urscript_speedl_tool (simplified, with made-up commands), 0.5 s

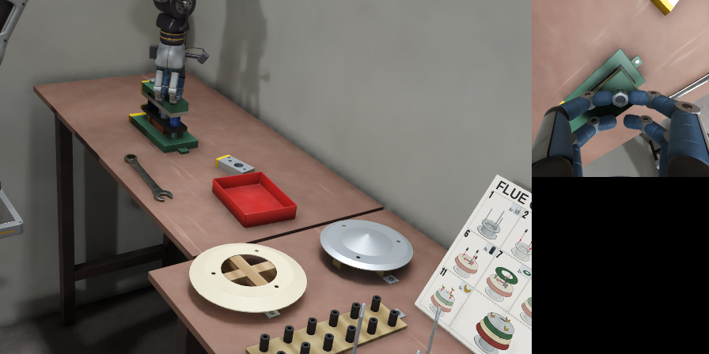R -172 671 1696, -1 100 0, -9 0 -100, 17, tips 19 -16 131, 18 17 131, -18 11 130, -18 -13 130. Camera 1650, 5 45 89, 99 -10 0

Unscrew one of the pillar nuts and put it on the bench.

speedl(in_tool([0.000, 0.001, -0.003, 0.00, 0.00, -0.11]), a=5)
rq_move(255)
set_thumb([0.000, 0.026, -0.017])
set_index([0.000, -0.047, -0.026])
set_middle([0.000, -0.035, -0.023])
set_ring([0.000, 0.036, -0.024])
